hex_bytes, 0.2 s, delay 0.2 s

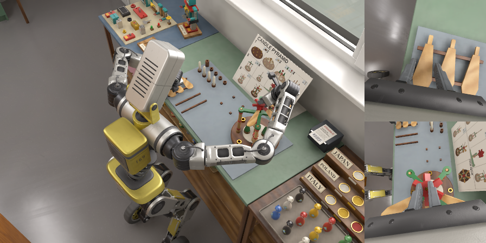R 317 1223 1085, -37 82 45, 77 0 64, 13. L -130 1479 1414, -23 90 37, 85 0 52, 42. Base. Camera 1508, -3 78 62, 100 4 0

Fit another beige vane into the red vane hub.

800800800800800800E098018048028008008009EA800800800
